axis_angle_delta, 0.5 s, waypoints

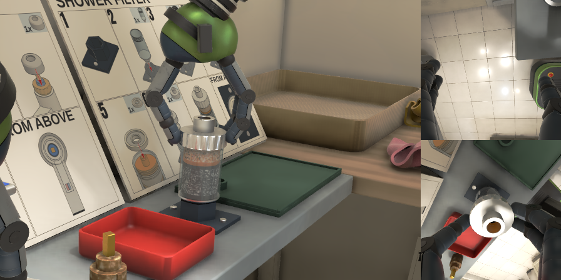R 546 91 975, -6 -5 -100, -73 -67 8, 50, tips 0 -34 144, 12 34 146, -12 34 146. L 426 582 976, 14 10 -99, -15 -98 -12, 126, tips 0 75 145, 12 -74 147, -12 -74 147. Base. Camera 105 791 1179, 50 -83 -25, -84 -53 5

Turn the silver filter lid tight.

right position: 0.1 0.0 -0.1; rotation: -0.15 -0.04 0.99 1.0; gripper: 5.8; thumb: 0.0 -0.4 0.0; index: 0.0 0.4 0.0; middle: 0.0 0.4 0.0
left position: 0.0 0.0 0.0
base: 0.0 0.0 0.0
